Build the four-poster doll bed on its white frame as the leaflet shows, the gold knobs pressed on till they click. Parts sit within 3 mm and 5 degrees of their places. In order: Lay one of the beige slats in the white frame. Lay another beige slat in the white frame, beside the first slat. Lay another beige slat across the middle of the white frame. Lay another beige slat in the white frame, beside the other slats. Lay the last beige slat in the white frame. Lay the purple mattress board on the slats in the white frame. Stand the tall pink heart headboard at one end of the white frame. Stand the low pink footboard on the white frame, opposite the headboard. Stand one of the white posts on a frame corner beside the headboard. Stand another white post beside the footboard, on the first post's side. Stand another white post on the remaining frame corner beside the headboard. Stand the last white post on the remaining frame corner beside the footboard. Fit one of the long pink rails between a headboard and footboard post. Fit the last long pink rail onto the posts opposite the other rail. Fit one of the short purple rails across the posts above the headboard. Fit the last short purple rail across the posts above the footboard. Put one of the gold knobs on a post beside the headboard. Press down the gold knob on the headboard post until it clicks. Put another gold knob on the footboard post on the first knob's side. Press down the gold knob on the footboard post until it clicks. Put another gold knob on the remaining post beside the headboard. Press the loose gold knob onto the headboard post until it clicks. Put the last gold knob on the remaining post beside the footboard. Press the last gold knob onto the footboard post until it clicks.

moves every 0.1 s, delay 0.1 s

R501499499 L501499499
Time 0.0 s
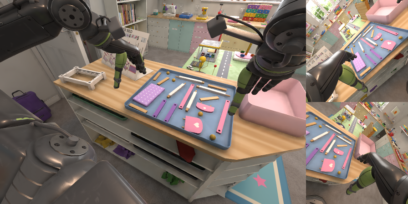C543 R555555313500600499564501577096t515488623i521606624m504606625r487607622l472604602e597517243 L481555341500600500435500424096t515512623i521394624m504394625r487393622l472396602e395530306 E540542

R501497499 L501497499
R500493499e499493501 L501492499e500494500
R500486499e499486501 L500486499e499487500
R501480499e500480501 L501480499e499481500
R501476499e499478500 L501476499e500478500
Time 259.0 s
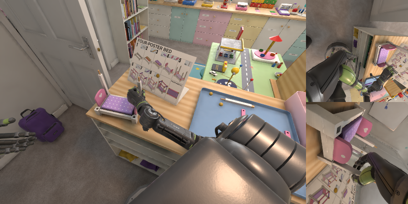C550 R482621374524520595403499525025t515527625i524566626m507567625r490542557l478542552e560625291 L393593302591518538521403494096t515512623i521394624m504394625r487393622l472396602e377531213 E463549

Rr500499506l500499504
Rr500499504
Rr500500502l500500502
Ri500499500r500500502
Rr500500502
Rr500500502l501500501
hold
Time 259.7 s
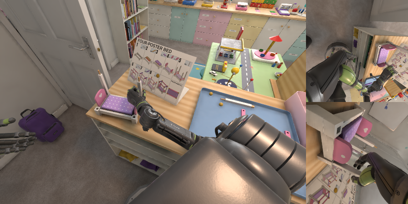C550 R482621373524520595403499525028t514525625i524568626m507568625r490540566l478540558e560625291 L393593302591518538521403494096t515512623i521394624m504394625r487393622l472396602e377531213 E463549

hold
R503498492l500499501
R507497484t501506500i500494500m500495500
R521498483l500499501
R536499488498501501500t500506500i500493500m500495500
R548502496495501502500t500505500i500493500m500498499
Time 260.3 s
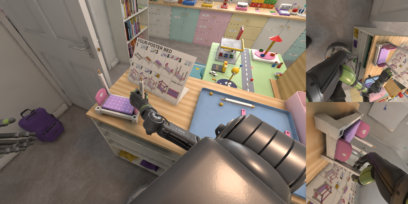C550 R488620368524520595403498525021t515530625i524563626m507569627r490540566l479539559e565625287 L393593302591517538521402494096t515512623i521394624m504394625r487393622l472396602e377531213 E463549

R555503502492501503500t500505500i500493500
R557503505489502504500t500505500i500493500
R555503506486502504500t500505500i500493500
R553502506484502505500t500505500
R552501505483502506500t500505500i500496499
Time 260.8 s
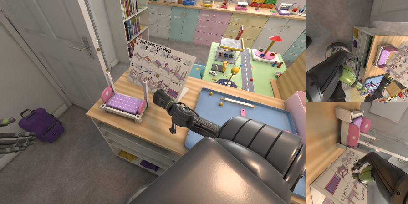C550 R516623369524540588404497527008t515537625i524553627m507567626r490540566l479539559e591610284 L393593302591518538521403494096t515512623i521394624m504394625r487393622l472396602e376531213 E463549

R552502505483502506500t500505500
R552502505482502506500t500504498i499497498m499496499
R552502503482502505500t501512495i498494497m499492497r500501498l500500498e528445494
R551502501483502505500t502521490i497489495m499488495r500500497l501500497e520455488
R546502498485502505500t502513495i498493497m500494498r500500497l501501497e512472483
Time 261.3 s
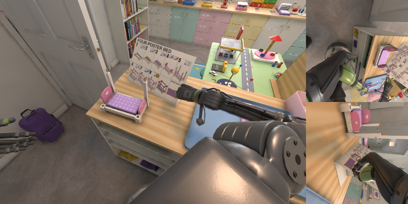C550 R547626370518572567405496531000t514546622i524550625m506559623r490540564l479539558e614575281 L393592302591518538521403494096t515512623i521394624m504394625r487393622l472396602e376531213 E463549

R539501495487502504500t502501500i499497500m500502502r500500497l501501497e505493479
R537501492487502504500t502494503i499502501m501501503r500500503l500500503e501505477
R542502487485502505500m500499502e499509476
R546503482483502506500t502497502m500497501e497514475 L500499499
R546503478482502506500m500495500e493523477
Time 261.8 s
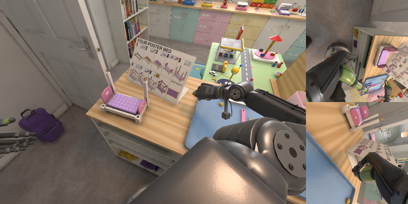C550 R570628364513589545407496535000t512543624i523548625m506558625r490540566l479539559e615576268 L393593302591518538521403494096t515512623i521394624m504394625r487393622l472396602e376531214 E463549

R544502475482501506500m500495500e490527483
R543503473482501506500t502499500i501503501m500495500e489526489
R542504472482502506500m500495500e489522496
R543504473481502506500t502503499i501501500m500498499r500500499l500500499e491518503
R544504473481501505500r500500497l500500498e492516510
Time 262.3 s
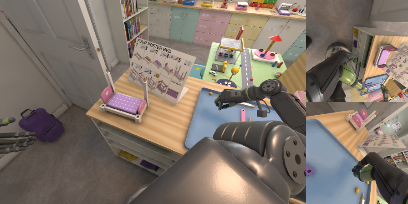C550 R591630351503599517408496539000t513542624i523549625m506553626r490540566l479539560e610587263 L393592303591518538521403494096t515512623i521394624m504394625r487393622l472396602e376531214 E463549

R544504472482501505500l500500497e497507511
R544505472483501505500t502504499m500499499r500500497
R544506471485501503500r500501498l500501498
R543507471488501502500r500501498
R539509474493501501500
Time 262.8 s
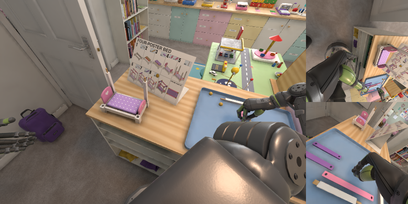C550 R614633334493599488409498541000t513543624i523547625m506554625r490540562l478540556e610588267 L393592303591518538522403494096t515512623i521394624m504394625r487393622l472396602e376531214 E463549

R532511478496500500500
R521512485
R511512491498500499500l501500499
R504507496
hold
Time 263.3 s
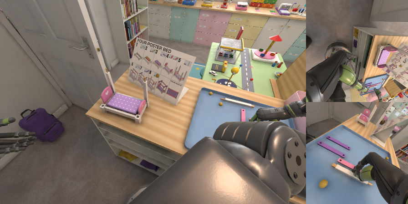C550 R627640326491598483409499542000t513543624i523547625m506554625r490541562l479540555e611585269 L393592303591518538522403494096t515512623i521394624m504394625r487393622l472396602e376531214 E463549

Rr499500499
hold
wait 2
R499499499
R498500499
hold
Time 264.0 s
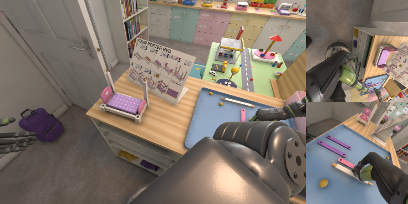C550 R627640326492598483409500542000t513543624i523547625m506554625r490541561l479540555e611585269 L393592303591518538522403494096t515512623i521394624m504394625r487393622l472396602e376531214 E463549

hold
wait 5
R499502499t502503498i501502500
R499505499
R499508499
R499508499t501503499
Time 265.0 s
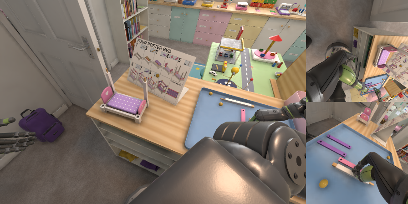C550 R627642325492598483409500542000t513543623i524547625m506554625r490541561l479540555e611586269 L393592303591518538522403494096t515512623i521394624m504394625r487393622l472396602e376531214 E463549

R499507499
R500505500
R500502500
hold
hold
hold
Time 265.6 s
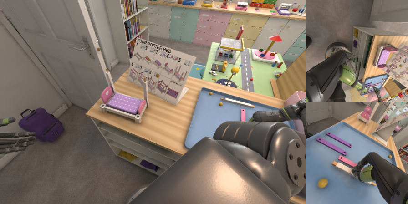C549 R627645326492598483409500542000t512542623i524547624m506553625r490541561l479540555e610587270 L393592303591518538522403494096t515512623i521394624m504394625r487393622l472396602e376531214 E463549

R500500498
R502500495
R505500492
R506500490
R506500490
R506500490
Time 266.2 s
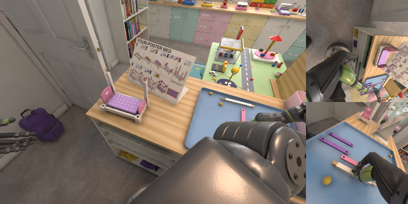C550 R629645323492598483409500542000t512542623i524547624m506553625r490541561l479540555e610587269 L393592303591518538522403494096t515512623i521394624m504394625r487393622l472396602e376531214 E463549

R506499490
R504497493
R501493498i502505502
R500490503t502498500i502509502m500503500r500500501l500500501
R501490506t502489501i502514502m500509500r500500502l500500502
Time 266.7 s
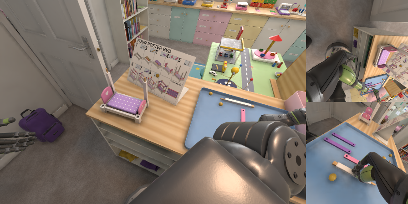C549 R631643320492598483409500542000t512543623i524548625m506554625r490541561l479540555e611586267 L393592303591518538522403494096t515512623i521394624m504394625r487393622l472396602e376531214 E463549

R501495508t501483501i500514500m500513500r500500505l500500503
R501500508t500484501i501515500m500512501l500500502
R501501504t500491500i500513499m500507500r500500502l500500502
R500500501i499506500r500500501
Rt501499500
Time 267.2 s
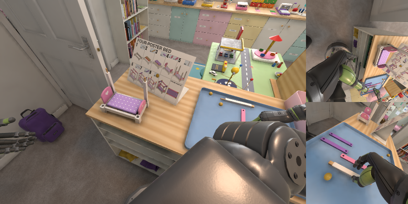C550 R632642323492598482409500542028t514525624i525568626m506568625r490541565l478540558e611585271 L393592303591518538522403494096t515512623i521394624m504394625r487393622l472396602e376531214 E463549

Rl501499501
hold
hold
R501501498
R502504497
R501507497500501500500
